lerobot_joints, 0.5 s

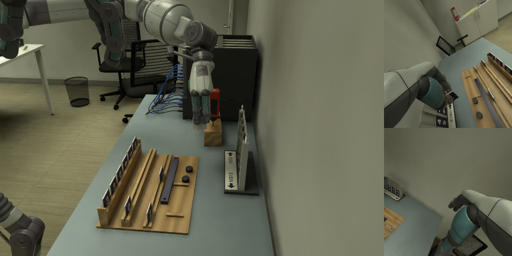R joints 16 124 23 119 102 -58 45, 605 -339 1340, 0 0 -100, 100 0 0, 119, tips 21 -14 152, 30 130 154, 6 130 155. L joints 115 46 -102 90 119 -50 -48, 759 130 1015, 3 -2 -100, -18 98 -3, 0, tips 21 -48 153, 30 -68 154, 6 -68 154. Torso joints 490. Base. Camera 808 -720 1433, -7 88 -47, 100 8 0
{"right_j1.pos": 15.7, "right_j2.pos": 123.9, "right_j3.pos": 23.4, "right_j4.pos": 119.0, "right_j5.pos": 101.5, "right_j6.pos": -57.8, "right_j7.pos": 44.9, "right_grip.pos": 100, "right_thumb_x.pos": 21.3, "right_thumb_y.pos": -13.6, "right_thumb_z.pos": 151.9, "right_index_x.pos": 29.9, "right_index_y.pos": 129.6, "right_index_z.pos": 153.6, "right_middle_x.pos": 5.8, "right_middle_y.pos": 130.3, "right_middle_z.pos": 154.5, "left_j1.pos": 114.9, "left_j2.pos": 45.6, "left_j3.pos": -102.2, "left_j4.pos": 90.1, "left_j5.pos": 119.4, "left_j6.pos": -50.1, "left_j7.pos": -48.1, "left_grip.pos": 0, "left_thumb_x.pos": 21.2, "left_thumb_y.pos": -47.9, "left_thumb_z.pos": 153.0, "left_index_x.pos": 30.0, "left_index_y.pos": -68.5, "left_index_z.pos": 154.3, "left_middle_x.pos": 5.6, "left_middle_y.pos": -68.0, "left_middle_z.pos": 154.2, "t1.pos": 489.5, "forward.pos": 0.0, "left.pos": 0.0, "turn_left.pos": 0.0}

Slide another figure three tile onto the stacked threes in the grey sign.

{"right_j1.pos": 15.9, "right_j2.pos": 123.8, "right_j3.pos": 23.5, "right_j4.pos": 119.0, "right_j5.pos": 101.6, "right_j6.pos": -57.9, "right_j7.pos": 44.8, "right_grip.pos": 100, "right_thumb_x.pos": 21.2, "right_thumb_y.pos": -13.5, "right_thumb_z.pos": 151.9, "right_index_x.pos": 30.0, "right_index_y.pos": 129.5, "right_index_z.pos": 153.6, "right_middle_x.pos": 5.7, "right_middle_y.pos": 130.2, "right_middle_z.pos": 154.5, "left_j1.pos": 121.3, "left_j2.pos": 47.3, "left_j3.pos": -108.4, "left_j4.pos": 91.3, "left_j5.pos": 109.8, "left_j6.pos": -41.1, "left_j7.pos": -23.4, "left_grip.pos": 0, "left_thumb_x.pos": 23.2, "left_thumb_y.pos": -61.7, "left_thumb_z.pos": 148.2, "left_index_x.pos": 29.6, "left_index_y.pos": -59.7, "left_index_z.pos": 151.1, "left_middle_x.pos": 5.9, "left_middle_y.pos": -63.1, "left_middle_z.pos": 151.7, "t1.pos": 488.4, "forward.pos": 0.1, "left.pos": 0.0, "turn_left.pos": 0.0}
